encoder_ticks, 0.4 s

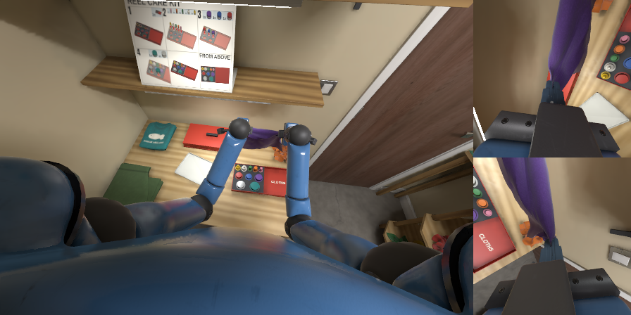R joints -9 12 115 -6 -87 -83, 607 -156 330, 64 0 -77, 77 0 64, 3. L joints -24 16 109 -15 -88 -71, 606 48 331, 64 0 -77, -77 0 -64, 2. Torso joints 822. Base. Camera 97 9 932, 50 7 -86, 14 -99 0
1948,2185,3356,1985,1055,1104,3,1779,2234,3290,1880,1047,1243,2,822,0,0,2048

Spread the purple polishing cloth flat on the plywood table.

1948,2182,3355,1985,1060,1104,0,1779,2230,3290,1880,1050,1244,1,826,0,0,2048
